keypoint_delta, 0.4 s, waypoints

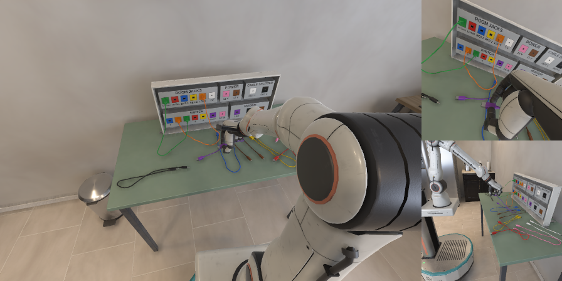R 60 598 569, -23 97 -3, -8 1 100, 0, tips 24 51 154, 26 81 157, 9 64 88, -15 61 79, -32 60 72. Base. Camera 731, 0 70 72, 100 0 0

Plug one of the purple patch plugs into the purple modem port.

R527479500510502507521502516t504525486i505475483m500500500r500500500l501500500 B500500500
